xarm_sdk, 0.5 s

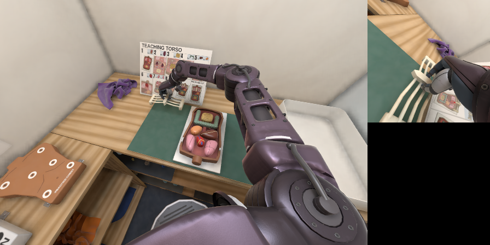R 638 -158 103, 0 0 -100, 62 79 0, 7, tips 12 25 105, 13 54 106, 6 37 55, -8 34 49, -18 33 45. Base. Camera 120 -32 576, 56 -24 -79, -40 -91 0
arm.set_servo_cartesian([638.0, -158.2, 103.0, 180.0, 0.1, 141.9])
arm.set_gripper_position(78)
arm.move_thumb(12.4, 25.5, 104.8)
arm.move_index(12.6, 53.6, 105.8)
arm.move_middle(5.8, 37.2, 55.1)
arm.move_ring(-7.8, 33.8, 49.4)
arm.move_little(-17.6, 33.0, 44.6)
base.move(0.0, 0.0, 0.0)

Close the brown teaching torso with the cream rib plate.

arm.set_servo_cartesian([558.9, -171.5, 128.2, 180.1, -0.1, 167.5])
arm.set_gripper_position(0)
arm.move_thumb(14.8, 43.8, 98.7)
arm.move_index(15.9, 35.4, 98.7)
arm.move_middle(5.9, 38.3, 53.2)
arm.move_ring(-8.8, 35.3, 47.7)
arm.move_little(-17.6, 33.8, 43.5)
